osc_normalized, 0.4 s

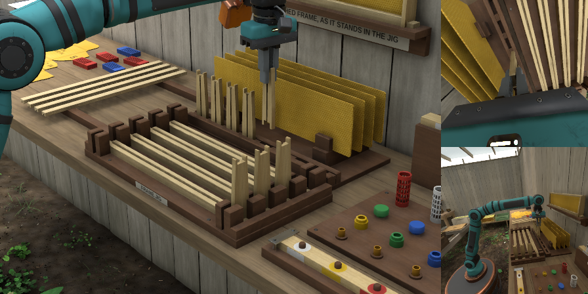R 777 -323 1020, 0 0 -100, -90 44 0, 9. Base. Camera -499 -1037 1550, 76 50 -43, 54 -84 -2

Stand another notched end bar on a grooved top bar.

[-0.210, -0.262, 0.076, -0.004, 0.003, -0.683, 1.00, 0.000, 0.000, 0.000]
